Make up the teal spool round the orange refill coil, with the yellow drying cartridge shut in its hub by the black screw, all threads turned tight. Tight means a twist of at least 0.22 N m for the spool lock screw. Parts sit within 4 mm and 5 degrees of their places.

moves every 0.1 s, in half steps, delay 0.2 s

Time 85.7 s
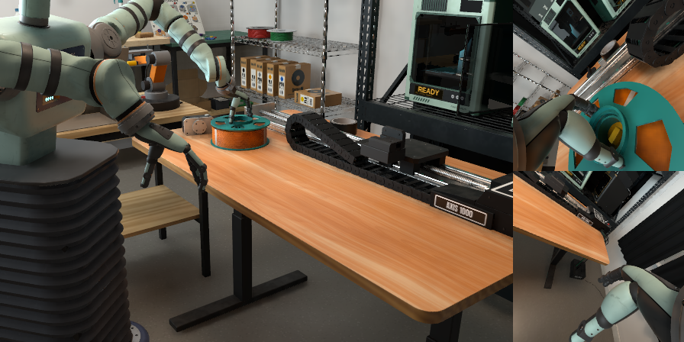C520 R465587468499600500600501494080t513489603i517587605m503590605e377523437 L488614688499600502431501428076t514504605i518415606m503415606e416523692

Lt500473500i499518502m501508500
L498496500t500474501i500517503
L498496500502500500500t500476501m501507500
L496500497504500503500t500477501
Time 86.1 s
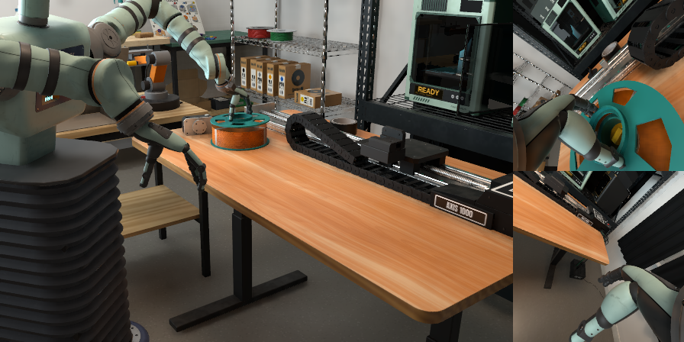C520 R464587468499600500600501494080t513489603i517587605m503590605e377523437 L488613688500600502431501428076t514504605i517415605m503415605e416523692

L496504497504500503500
L496508497502500502500t500475501i499518503
L496508497t500474501
L498508500502500500500i499519503
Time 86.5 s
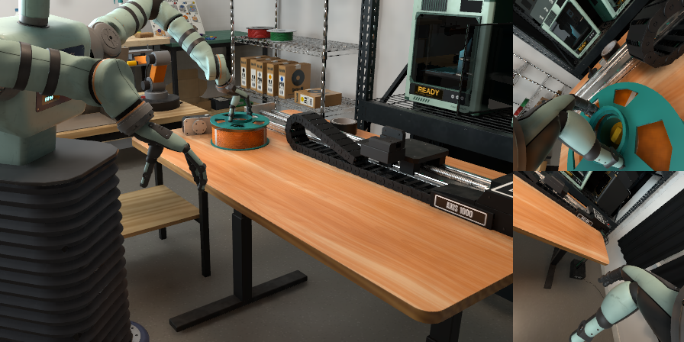C520 R464587468499600500600501494080t513489603i517587605m503590605e377523437 L487614688498600504431502428077t513504604i518415606m503415605e417524692

L498508500t501473501m501508501
L498506500t501472500i499520502
hold
Lt502470500i499521502m501509500
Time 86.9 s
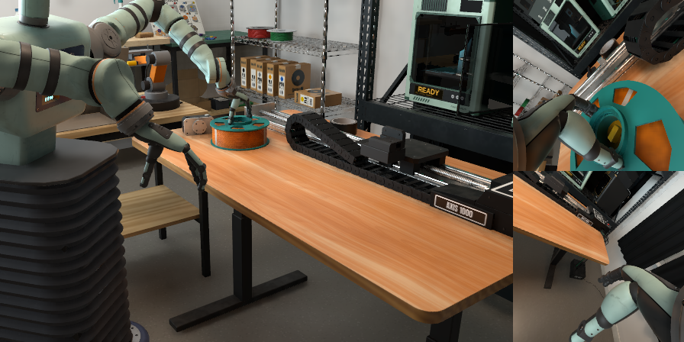C520 R464587468499600500600501494080t513489603i517587605m503590605e377523437 L487616687498600505431502428077t512504604i518415606m503415605e418526692

L498498502t502472500
Li499520502
hold
L498498500
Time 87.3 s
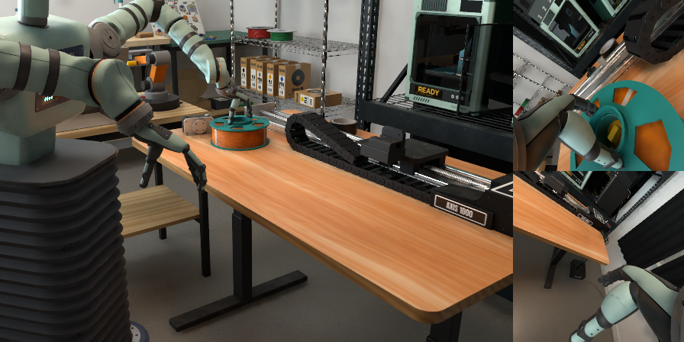C520 R464587467499600500600501494080t513489603i517587605m503590605e377523437 L487616688497600505431501428076t512504604i518416605m504415605e418526692

hold
hold
L498488500t502474501i498517502m500507500
L498478500t502476501i498515502m500506500
L498476500t502478501i498514502
